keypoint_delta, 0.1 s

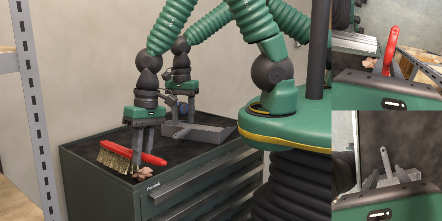R 46 376 1163, 0 100 0, -88 0 48, 53. L -82 379 843, -13 98 -12, -72 -18 -67, 21. Base. Camera 474, -1 28 96, 100 4 0

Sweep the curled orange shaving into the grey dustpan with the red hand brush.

R499533500496500503504500498 L500500500514503515484495486 B500500500
